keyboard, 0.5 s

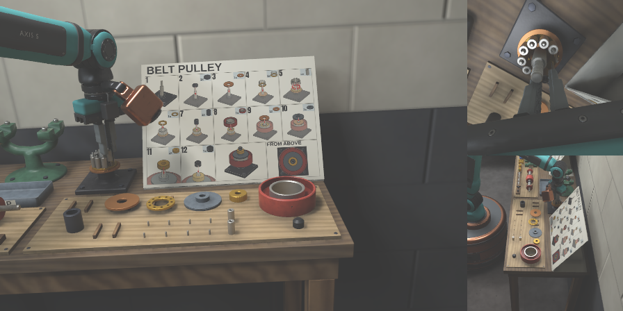R -309 329 939, 0 100 0, 67 0 74, 12. Camera 418, -2 36 93, 100 5 0

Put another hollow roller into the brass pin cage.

> r4 z15
